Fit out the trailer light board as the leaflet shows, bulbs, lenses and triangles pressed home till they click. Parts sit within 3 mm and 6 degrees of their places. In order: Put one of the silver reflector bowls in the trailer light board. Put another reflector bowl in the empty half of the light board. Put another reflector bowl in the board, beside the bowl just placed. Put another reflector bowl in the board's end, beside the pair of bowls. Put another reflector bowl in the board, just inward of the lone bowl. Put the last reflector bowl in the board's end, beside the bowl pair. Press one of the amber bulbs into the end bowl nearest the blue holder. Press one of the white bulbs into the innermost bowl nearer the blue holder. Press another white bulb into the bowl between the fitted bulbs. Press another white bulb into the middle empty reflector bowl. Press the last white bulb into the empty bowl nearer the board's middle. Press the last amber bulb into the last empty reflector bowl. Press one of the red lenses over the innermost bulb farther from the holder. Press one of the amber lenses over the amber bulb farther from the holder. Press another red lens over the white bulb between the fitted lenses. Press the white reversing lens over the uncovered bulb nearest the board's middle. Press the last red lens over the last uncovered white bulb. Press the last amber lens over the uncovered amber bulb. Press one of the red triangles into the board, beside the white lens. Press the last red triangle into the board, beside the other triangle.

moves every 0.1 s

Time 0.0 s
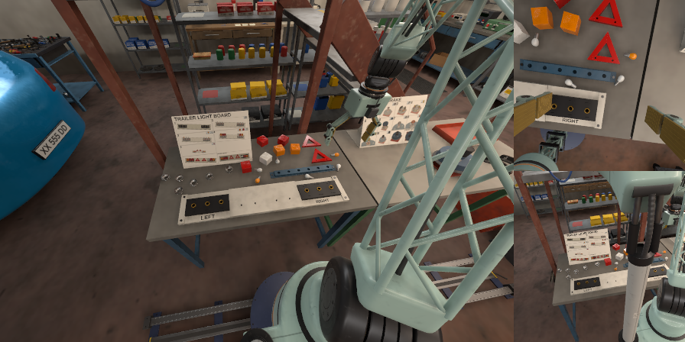C550 R602636407500600500599500515176e576462334

hold
R500502500
R500508500e500508500
R500515500e500516499
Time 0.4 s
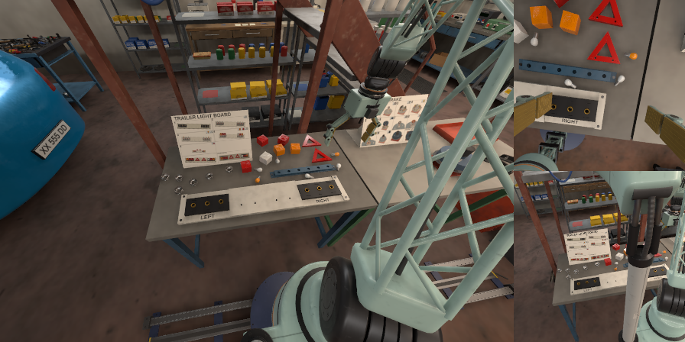C550 R602636407500600500599500515176e576461334

R500522500e500521500
R500525500e501523503
R500526500e501523503
R500522500e500521500
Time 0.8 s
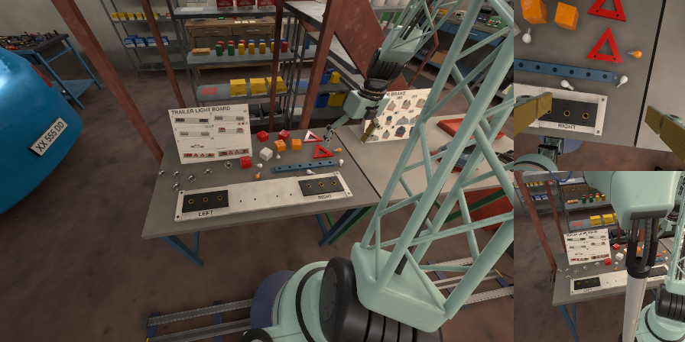C550 R602638407500600500599500515176e576461335

R500519500e500520499
R500520500e500520500
R500521500e500520500
R500520500e500520499
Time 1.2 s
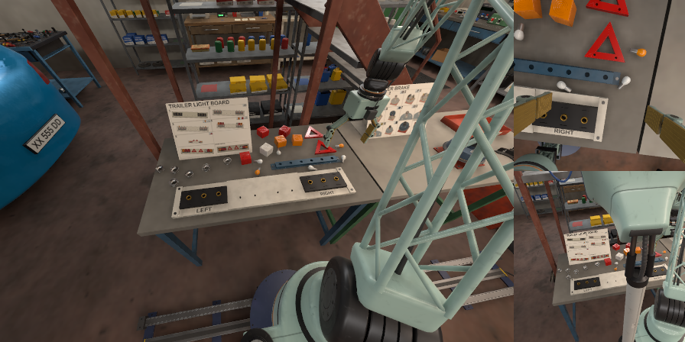C550 R602638407500600500599500515176e576461335

R500519500e500520499
R500520500e500520499
R500517500e499519498
R500511500e498515496
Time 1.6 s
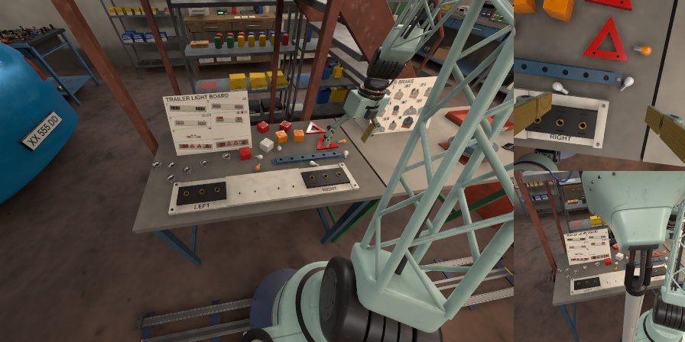C550 R602637407500600500599500515176e576461335

hold
hold
hold
hold
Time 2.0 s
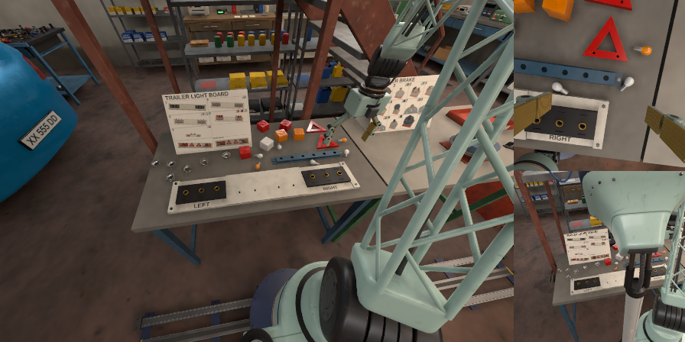C550 R602635407500600500599500515176e576461334

hold
R491501500500500500460
R480502500500500500460
R463503499500500500460
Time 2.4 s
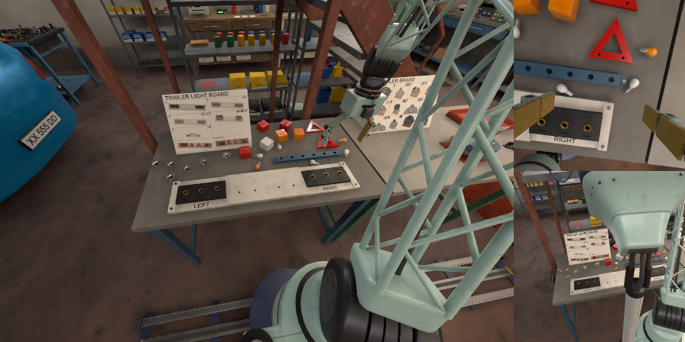C550 R596636407500600500599500515162e574461334

R449504499500500500460
R439505499500500500460
R436505499500500501460
R435505499500500501460
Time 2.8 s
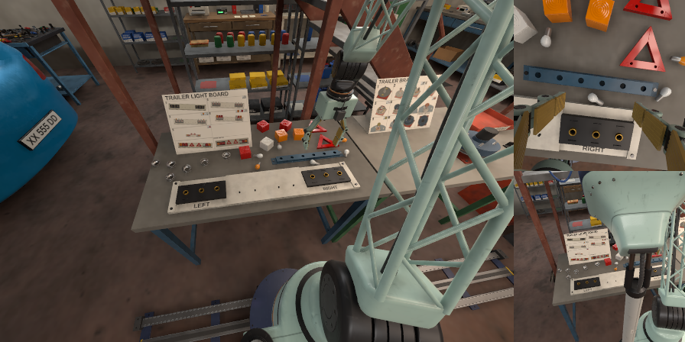C550 R570638406502600500599498514132e560460335

R435505499500499502460
R434506499500499502460
R435505499500500503460
R435505499500500503460
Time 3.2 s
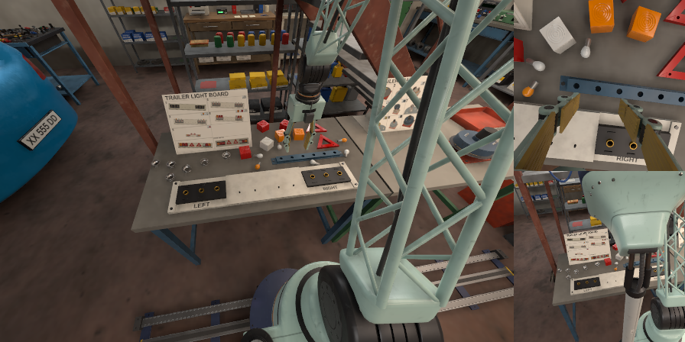C550 R545640406502600500599498515083e545460337

R435505499
R434506499
R435506499
R435506499
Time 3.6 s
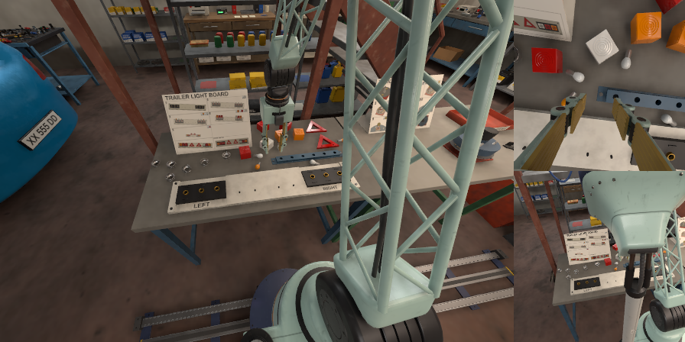C550 R514643405502600500599498515057e529462338

R435506499
R435505499
R435505499
R434506499
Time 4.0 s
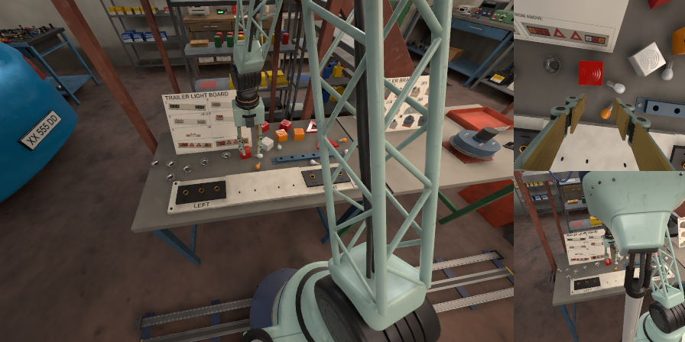C550 R486645405502600500599498515057e513466339

R434506499
R435506499
R435505500
R435505500
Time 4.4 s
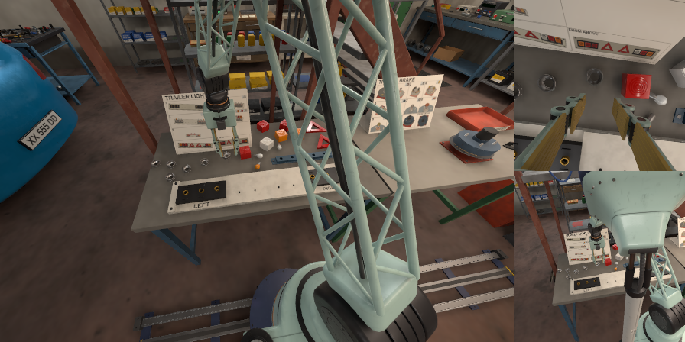C550 R458648405502600500599498515057e497471340

R435506500
R437506499
R442505499
R456504500
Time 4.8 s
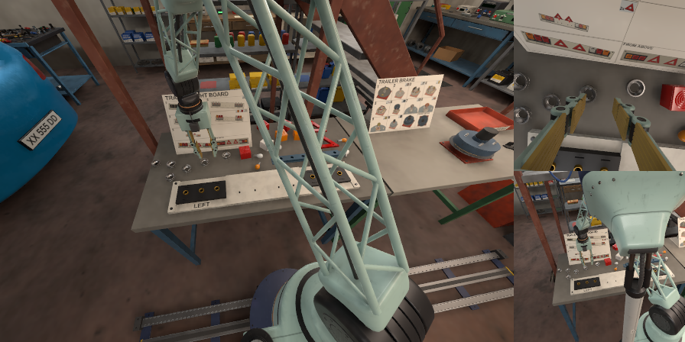C550 R433650404502600500599498515057e482479340

R472503501
R487501500
hold
hold
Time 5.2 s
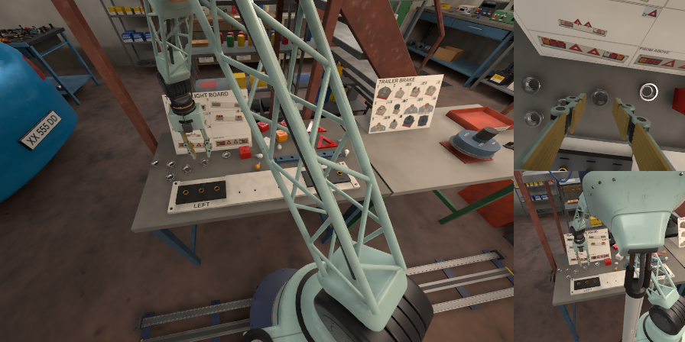C550 R427650404501600500599499515057e478481340

hold
R501510501
R502520501500500501500
R502526500
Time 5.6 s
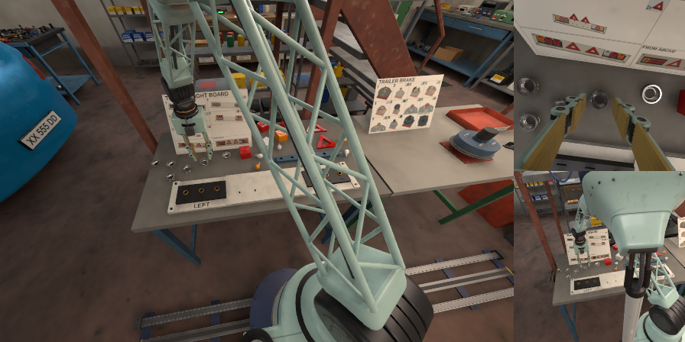C550 R428656404500600500599500515057e477482341

R501523499
R500515500
R500507501500500501479
R500501500
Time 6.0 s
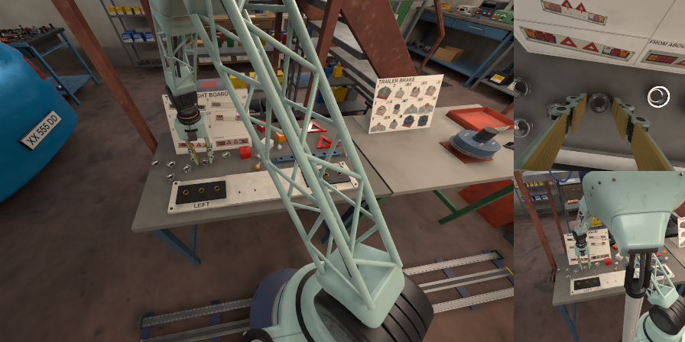C550 R428661404499600500599501515049e475486345

R500502500
hold
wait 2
R500501500500500500490
hold
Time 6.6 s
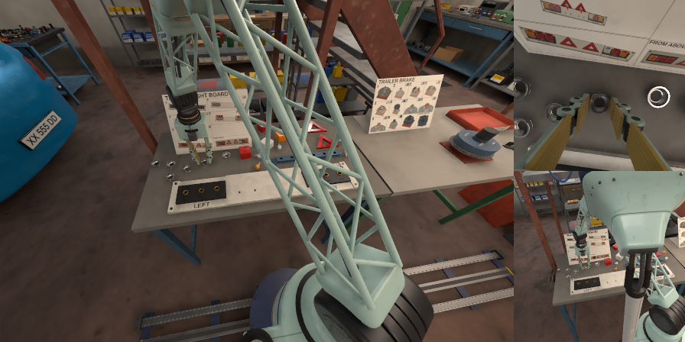C550 R428661404499600500599501515043e475486345

hold
R503493499
R509485498
R526478495
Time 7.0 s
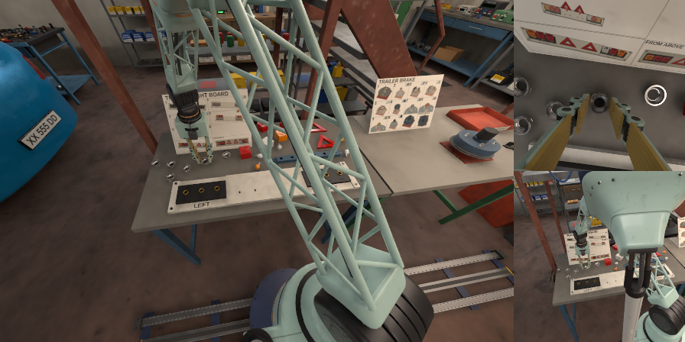C550 R429660404499600500599501515043e478483343

R543479493
R556485491
R562492490
R564497489
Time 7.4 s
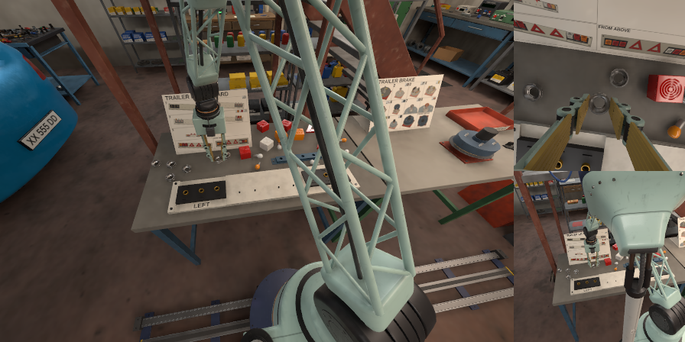C550 R452652400497600501599503515043e492473339

R564497489
R564498489
R564498488499501497500
R564497488
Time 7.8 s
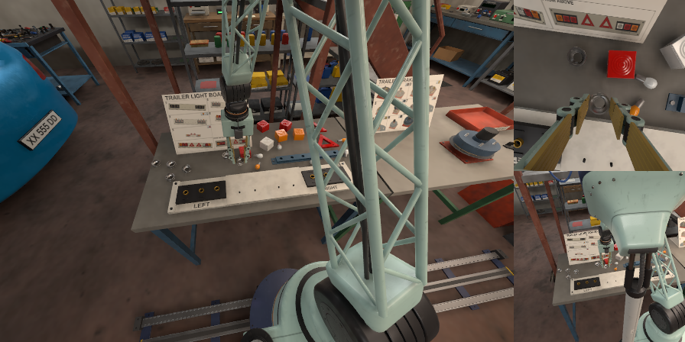C550 R479651395497600500599503515043e508466337

R564497489
R564498489
R563498489
R564497489
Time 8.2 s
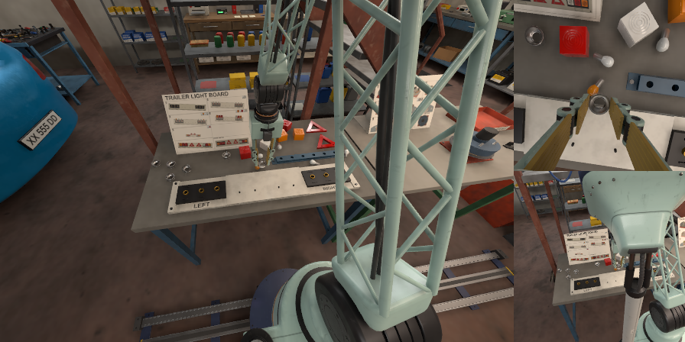C550 R507650390496600500599503514043e525461335

R564497489
R564498489
R564498489
R564498489
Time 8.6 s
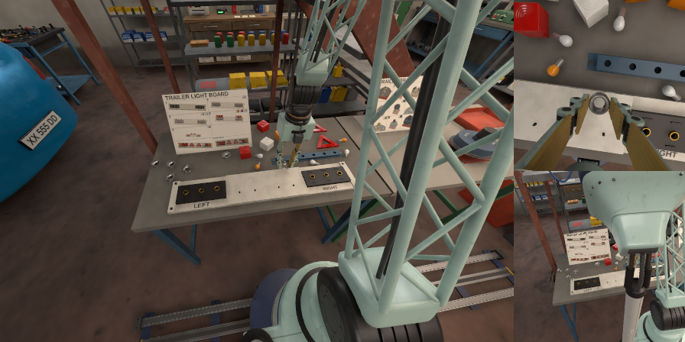C550 R534648385496600501599504514043e541458333

R564498489
R564498489
R564498490
R561502490
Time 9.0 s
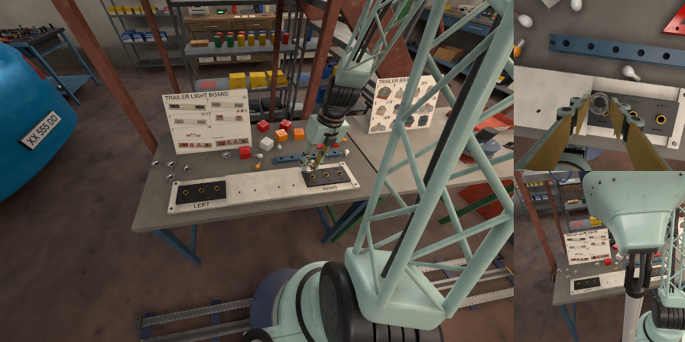C550 R561647381496600501599504514043e558456329

R556507490
R539512493499500496500
R521513496
R508509499
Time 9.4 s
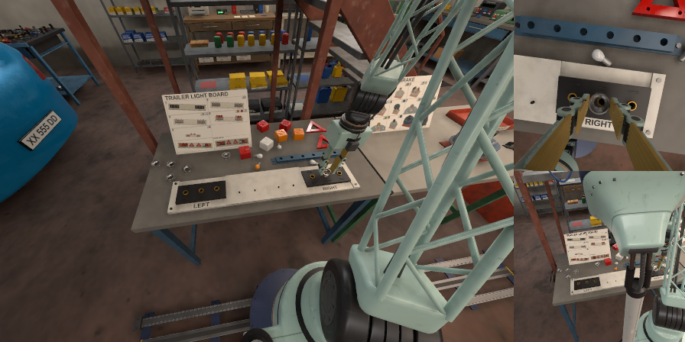C550 R579651378497600500599503514043e569458331

hold
hold
hold
hold
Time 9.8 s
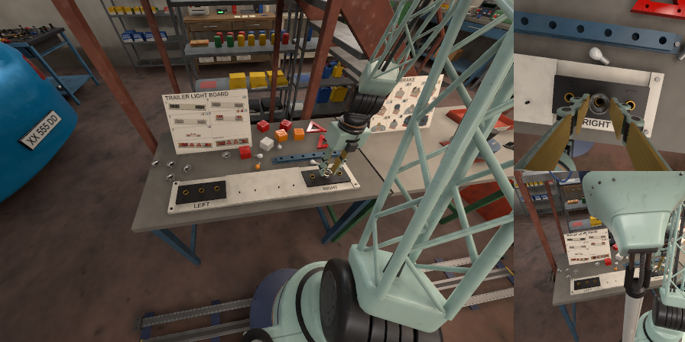C550 R579652378500600500599500514043e568459332

R500502501500499500500
R500505501
R500507500
R500506499
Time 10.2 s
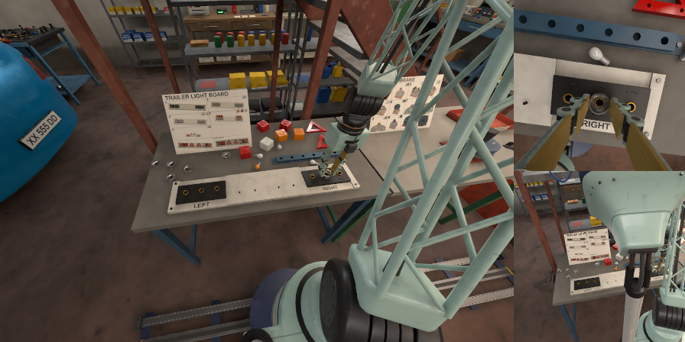C550 R579654378500600500599500515043e568460334

R500504500
R500502500
hold
hold
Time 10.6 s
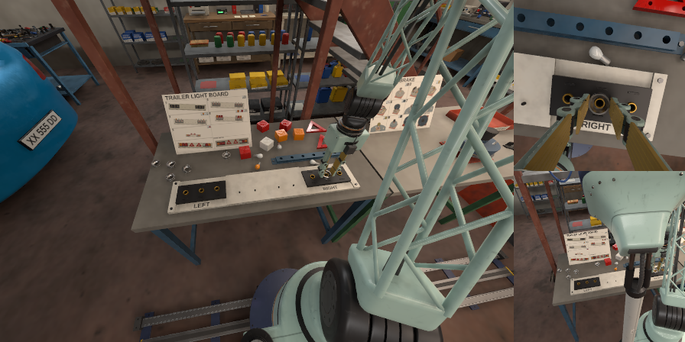C550 R579655378499600500599501515043e569461335

R500501500500500499511
hold
hold
hold
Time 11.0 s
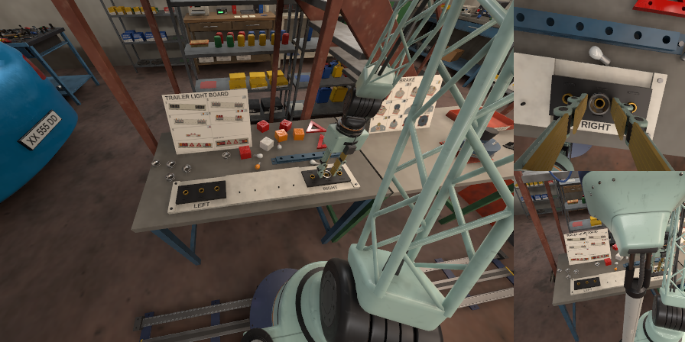C550 R579655378500600500599500515054e568461335

hold
hold
R500495500
R498488500
R488480501
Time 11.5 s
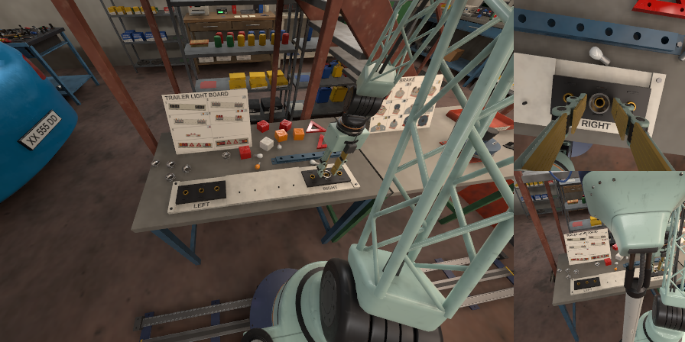C550 R579653378500600500599500515054e567459333

R472474503
R456477504
R445488504
R440498505500500501503
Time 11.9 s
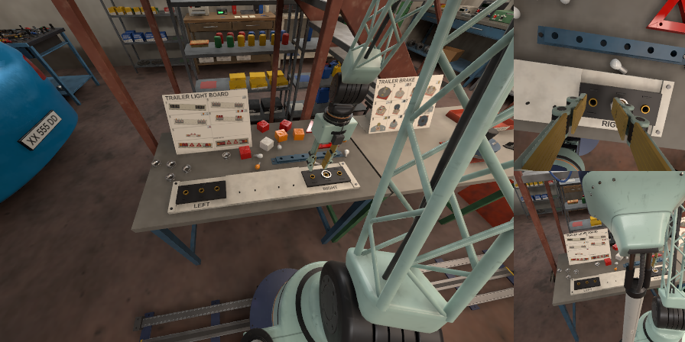C550 R565644379501600500599498515054e555454326

R438502505
R437502504
R437504505
R438503504
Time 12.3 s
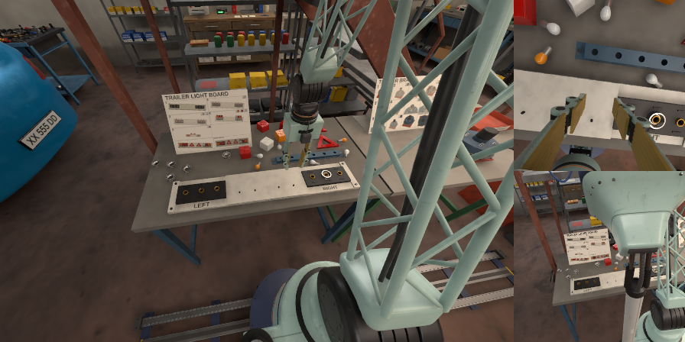C550 R539644381503600500599497515057e539455327

R438503505
R437503505
R437504505
R437504505
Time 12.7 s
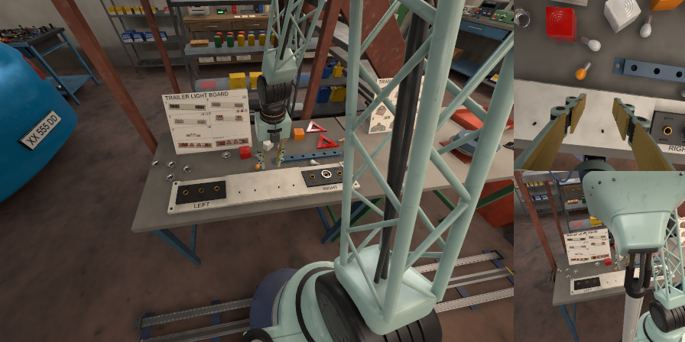C550 R509646384503600500599497515057e523458329

R437503505
R437504505
R437504505
R437503505
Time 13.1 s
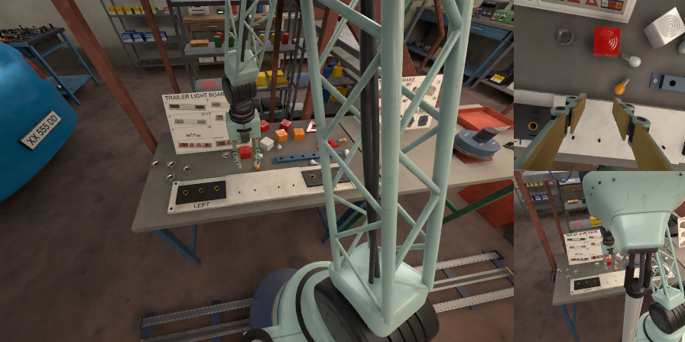C550 R483647386503600500599497515057e508462330

R438503505
R437504505
R437504505
R437504505
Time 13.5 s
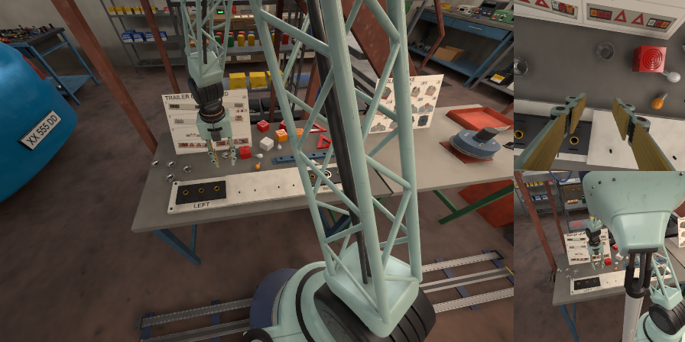C550 R459648388503600500599497515057e493467331

R438504505
R437504506
R438504506500500503500
R439504505
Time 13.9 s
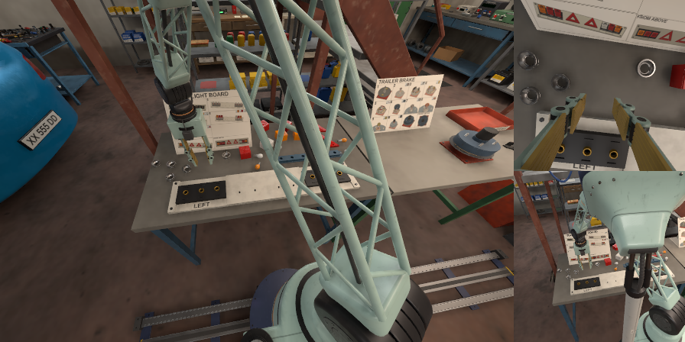C550 R430649391503600500599497515057e478475332

R442503505
R452503504
R467503503
R482502502
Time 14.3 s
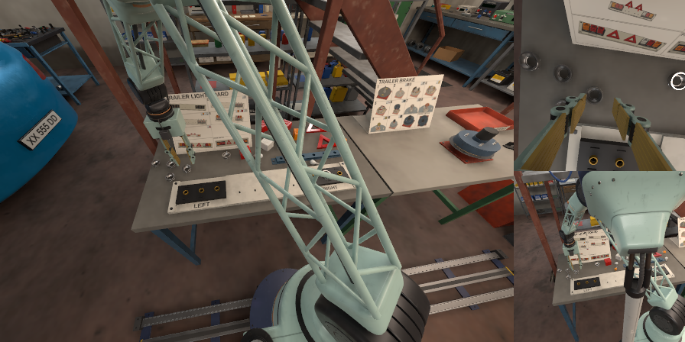C550 R410650392502600500599498515057e467482333

R493501501
hold
hold
hold
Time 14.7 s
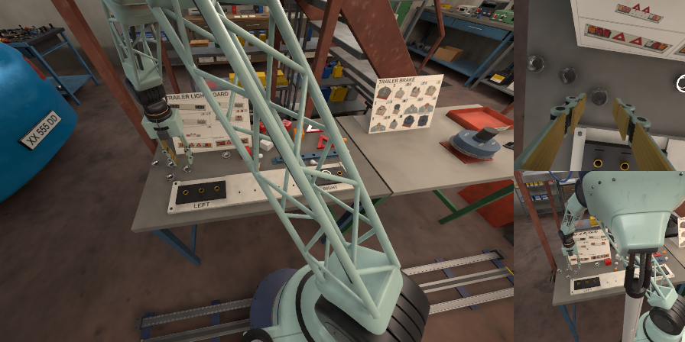C550 R408650392501600500599499515057e467483333

R500510501500500501500
R500521501500500501500
R500526500500500501500
R499523499
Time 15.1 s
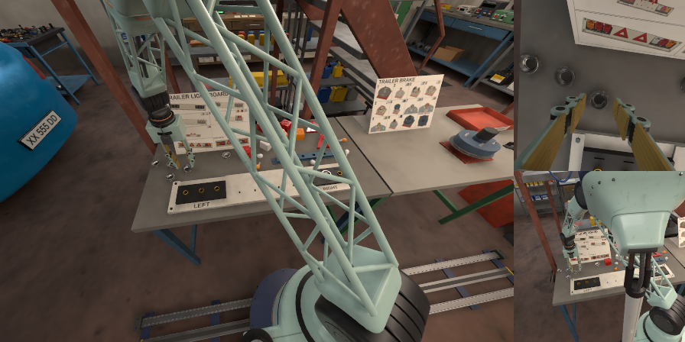C550 R408657392500600500599500515057e465486335

R500514500
R500508500500500500479
hold
R500501500
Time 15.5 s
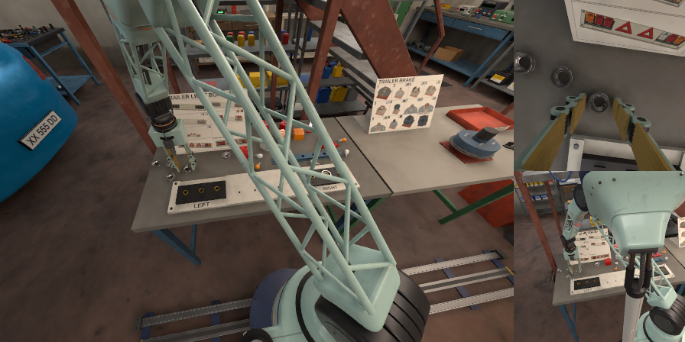C550 R408661392500600500599500515057e463488337

hold
hold
hold
hold
R503494497
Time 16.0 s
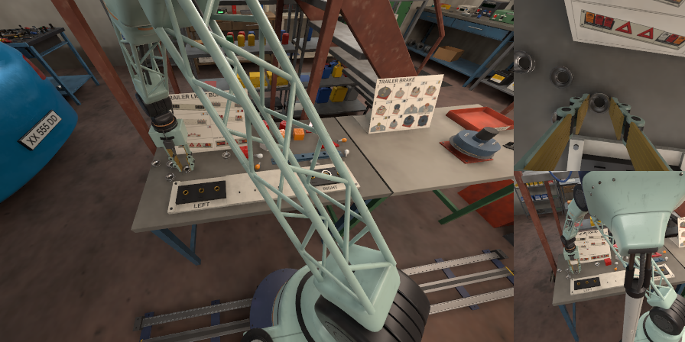C550 R408661392500600500599500515044e463488337

R509487493500500500490
R523481482
R536481472
R545483465
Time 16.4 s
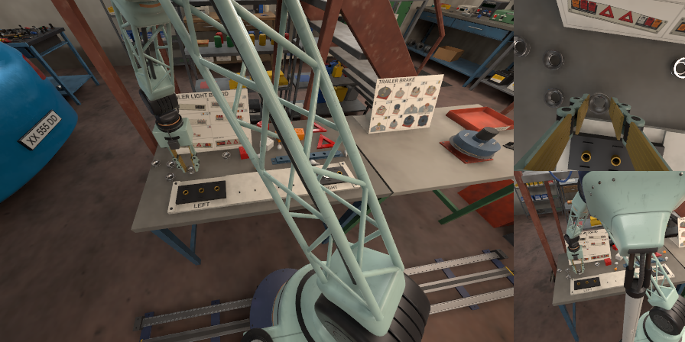C550 R419654383498600501599502515043e470479331

R548486463
R549489462
R550490462
R548494463
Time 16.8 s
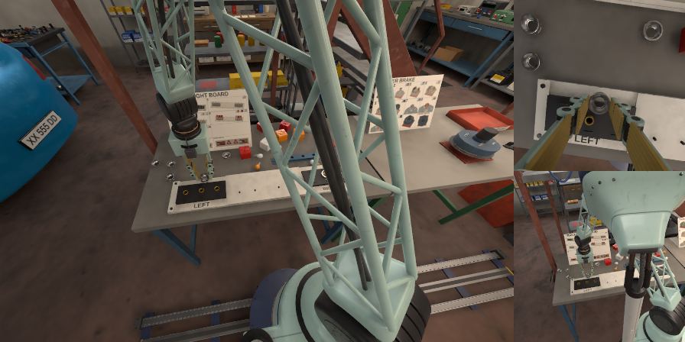C550 R440649367497600502599502515043e484466321

R544499466
R530506477
R516510488
R506509496
